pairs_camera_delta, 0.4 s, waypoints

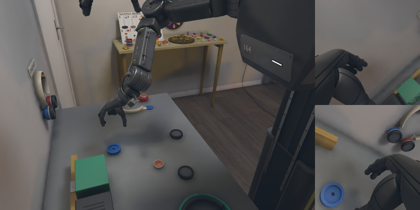R -160 68 809, 0 86 51, -99 -6 10, 66, tips 13 0 105, 20 78 105, 5 79 105, -9 34 55, -18 33 50. L -89 -192 437, 0 86 51, 97 -12 20, 81, tips 13 10 103, 18 -89 104, 3 -90 105, -11 -90 102, -24 -88 86. Base. Camera 587, 0 -86 -51

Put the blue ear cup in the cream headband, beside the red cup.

R: position x=-6 y=+63 z=+11 rotation rx=+0.5 ry=-5.7 rz=-3.8 grip=-1 thumb thumb_x=+0 thumb_y=+1 thumb_z=+0 index index_x=+0 index_y=-1 index_z=+0 middle middle_x=+0 middle_y=-1 middle_z=+0 ring ring_x=+0 ring_y=+0 ring_z=+0 little little_x=+0 little_y=+0 little_z=+0 | L: position x=+0 y=+0 z=+0 rotation rx=+0.0 ry=+0.0 rz=+0.0 | base forward=+0 left=+0 turn_left=+0.0
